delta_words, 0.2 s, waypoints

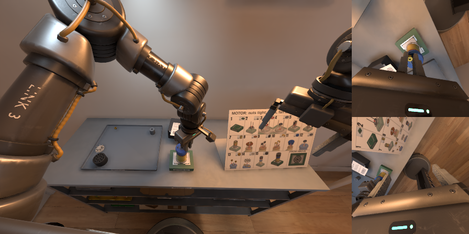R 299 249 195, 0 100 0, 70 0 -71, 110. L 50 444 292, 0 100 0, -77 0 -64, 13. Base. Camera 589, 0 67 74, 100 0 0

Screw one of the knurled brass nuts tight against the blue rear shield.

R right 0 L left 1 up 1 ccw 5 open 15
